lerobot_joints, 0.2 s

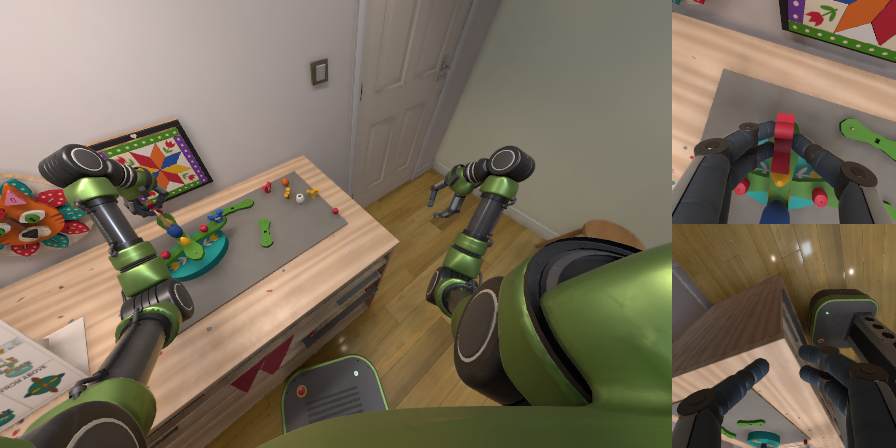R joints 44 27 109 45 -111 166, 489 -462 159, -2 34 -94, -100 -8 -1, 29, tips 0 -23 145, 12 23 146, -12 22 146. L joints 20 42 91 30 -105 115, 691 406 197, 19 24 -95, 59 -80 -9, 12, tips 0 14 146, 12 -14 147, -12 -14 147. Torso joints 571. Base. Camera 106 -20 718, 58 -16 -80, -26 -97 0
{"right_j1.pos": 43.6, "right_j2.pos": 27.3, "right_j3.pos": 109.3, "right_j4.pos": 44.7, "right_j5.pos": -110.8, "right_j6.pos": 165.7, "right_grip.pos": 23, "right_thumb_x.pos": 0.0, "right_thumb_y.pos": -23.3, "right_thumb_z.pos": 145.2, "right_index_x.pos": 11.5, "right_index_y.pos": 22.8, "right_index_z.pos": 146.4, "right_middle_x.pos": -11.5, "right_middle_y.pos": 22.3, "right_middle_z.pos": 146.3, "left_j1.pos": 19.7, "left_j2.pos": 42.4, "left_j3.pos": 90.7, "left_j4.pos": 30.1, "left_j5.pos": -104.8, "left_j6.pos": 115.2, "left_grip.pos": 9, "left_thumb_x.pos": 0.0, "left_thumb_y.pos": 14.3, "left_thumb_z.pos": 145.6, "left_index_x.pos": 11.5, "left_index_y.pos": -14.4, "left_index_z.pos": 147.0, "left_middle_x.pos": -11.5, "left_middle_y.pos": -14.4, "left_middle_z.pos": 147.0, "t1.pos": 570.6, "forward.pos": 0.0, "left.pos": 0.0, "turn_left.pos": 0.0}

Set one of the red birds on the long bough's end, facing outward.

{"right_j1.pos": 43.6, "right_j2.pos": 27.3, "right_j3.pos": 109.3, "right_j4.pos": 44.7, "right_j5.pos": -110.8, "right_j6.pos": 165.7, "right_grip.pos": 23, "right_thumb_x.pos": 0.0, "right_thumb_y.pos": -22.6, "right_thumb_z.pos": 145.3, "right_index_x.pos": 11.5, "right_index_y.pos": 21.9, "right_index_z.pos": 146.1, "right_middle_x.pos": -11.5, "right_middle_y.pos": 22.9, "right_middle_z.pos": 146.3, "left_j1.pos": 19.9, "left_j2.pos": 41.6, "left_j3.pos": 90.5, "left_j4.pos": 30.6, "left_j5.pos": -103.7, "left_j6.pos": 114.8, "left_grip.pos": 0, "left_thumb_x.pos": 0.0, "left_thumb_y.pos": 7.9, "left_thumb_z.pos": 142.8, "left_index_x.pos": 11.5, "left_index_y.pos": -9.2, "left_index_z.pos": 145.1, "left_middle_x.pos": -11.5, "left_middle_y.pos": -9.1, "left_middle_z.pos": 145.1, "t1.pos": 570.6, "forward.pos": 0.0, "left.pos": 0.0, "turn_left.pos": 0.0}
